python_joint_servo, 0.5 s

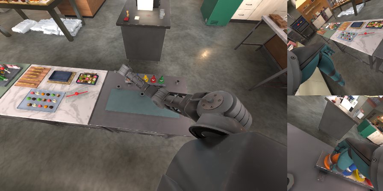R joints 31 15 6 59 -23 -73 64, 617 -513 79, 1 0 -100, 31 -95 0, 38, tips 14 20 124, 24 72 125, 6 72 125, -10 42 57. L joints 50 50 -26 114 51 -98 35, 553 293 437, 0 0 -100, -100 0 0, 96, tips 15 12 123, 21 -106 124, 4 -106 125, -13 -107 122. Torso joints 497. Base. Head -60 62. Camera 192 -56 818, 24 -41 -88, -86 -50 0
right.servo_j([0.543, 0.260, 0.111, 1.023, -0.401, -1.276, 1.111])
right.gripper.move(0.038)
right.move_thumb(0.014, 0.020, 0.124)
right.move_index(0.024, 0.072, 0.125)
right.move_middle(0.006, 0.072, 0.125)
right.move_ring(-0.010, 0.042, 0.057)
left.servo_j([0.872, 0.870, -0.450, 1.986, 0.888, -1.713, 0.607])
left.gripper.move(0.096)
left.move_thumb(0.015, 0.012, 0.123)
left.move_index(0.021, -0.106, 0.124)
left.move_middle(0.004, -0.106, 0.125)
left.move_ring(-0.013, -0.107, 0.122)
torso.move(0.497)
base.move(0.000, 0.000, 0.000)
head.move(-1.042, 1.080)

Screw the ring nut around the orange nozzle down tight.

right.servo_j([0.773, 0.208, 0.133, 0.674, -0.598, -1.433, 1.561])
right.gripper.move(0.023)
right.move_thumb(0.020, 0.048, 0.117)
right.move_index(0.022, 0.060, 0.122)
right.move_middle(0.006, 0.059, 0.121)
right.move_ring(-0.010, 0.043, 0.055)
left.servo_j([0.873, 0.870, -0.449, 1.984, 0.889, -1.712, 0.606])
head.move(-1.041, 1.080)
